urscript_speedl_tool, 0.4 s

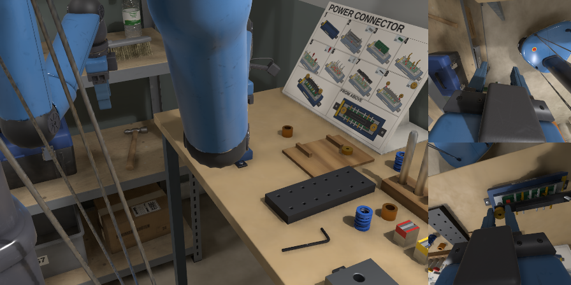R 37 461 868, 0 100 0, -38 0 93, 25. L -286 439 997, 2 99 11, 21 10 -97, 54. Base. Camera 545, -1 50 87, 100 2 0

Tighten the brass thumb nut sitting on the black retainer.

speedl(in_tool([0.000, -0.001, 0.000, 0.00, 0.00, 2.09]), a=5) # right
rq_move(254) # right
speedl(in_tool([0.000, 0.000, 0.000, 0.00, 0.00, 0.00]), a=5) # left
rq_move(109) # left
set_base([0.000, 0.000, 0.000])
